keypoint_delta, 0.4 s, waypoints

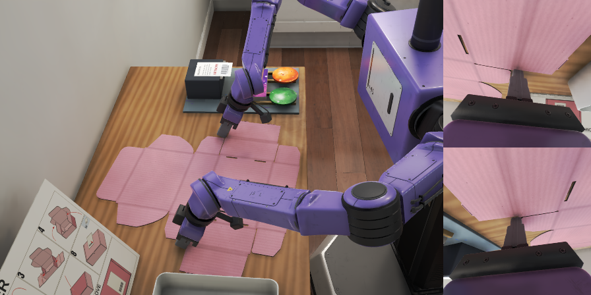R -64 963 1095, -39 91 10, -24 0 -97, 0. L -161 962 708, -41 91 10, -24 0 -97, 0. Base. Camera 980, -5 68 73, 100 7 0

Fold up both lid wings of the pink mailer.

R500500499491500477502500467 L607500489504502472493502473 B500500500
